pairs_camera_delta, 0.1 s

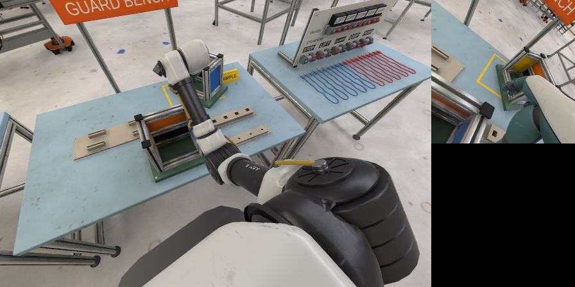R -115 -202 688, 0 57 82, -41 -75 52, 96, tips 15 -13 123, 24 105 124, 6 106 125, -10 40 66, -21 39 59. Base. Head -35 55. Camera 766, 0 -57 -82

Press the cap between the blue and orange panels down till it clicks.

done
